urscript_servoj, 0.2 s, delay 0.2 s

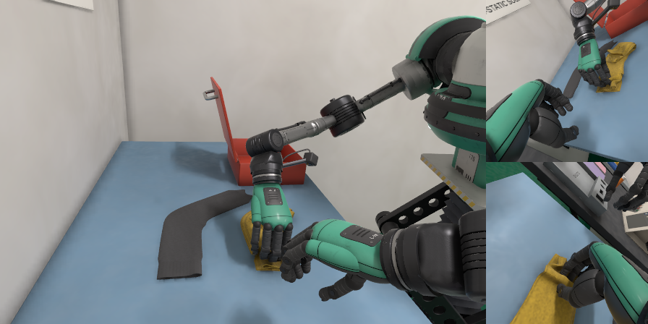R joints 57 2 -69 67 78 -67 -57, 418 160 17, 0 1 -100, -32 95 1, 11, tips 16 33 124, 21 60 126, 4 58 125, -13 55 122, -28 56 109. L joints -49 52 43 125 103 -44 -51, 362 340 117, 27 -21 -94, -73 59 -34, 26, tips 15 -26 125, 21 -67 125, 4 -67 125, -13 -67 122, -28 -69 109. Torso joints 280. Base. Camera 428 693 418, 12 -92 -37, -99 -15 6
servoj([0.9968, 0.0314, -1.2038, 1.1717, 1.3690, -1.1751, -0.9947]) # right
rq_move(226) # right
set_thumb([0.016, 0.033, 0.124]) # right
set_index([0.021, 0.060, 0.126]) # right
set_middle([0.004, 0.058, 0.125]) # right
set_ring([-0.013, 0.055, 0.122]) # right
set_little([-0.028, 0.056, 0.109]) # right
servoj([-0.8551, 0.9091, 0.7423, 2.1775, 1.8030, -0.7658, -0.8924]) # left
rq_move(187) # left
set_thumb([0.015, -0.026, 0.125]) # left
set_index([0.021, -0.067, 0.125]) # left
set_middle([0.004, -0.067, 0.125]) # left
set_ring([-0.013, -0.067, 0.122]) # left
set_little([-0.028, -0.069, 0.109]) # left
set_torso([0.280])
set_base([0.000, 0.000, 0.0000])

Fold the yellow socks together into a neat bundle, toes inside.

servoj([0.9957, 0.0561, -1.1999, 1.2003, 1.3692, -1.1882, -0.9867]) # right
rq_move(255) # right
set_thumb([0.015, 0.040, 0.125]) # right
set_index([0.021, 0.051, 0.126]) # right
set_middle([0.004, 0.049, 0.126]) # right
set_ring([-0.013, 0.047, 0.122]) # right
set_little([-0.027, 0.050, 0.109]) # right
servoj([-0.8539, 0.9119, 0.7415, 2.1767, 1.8026, -0.7650, -0.8900]) # left
set_middle([0.004, -0.068, 0.125]) # left
set_base([0.000, 0.000, -0.0001])
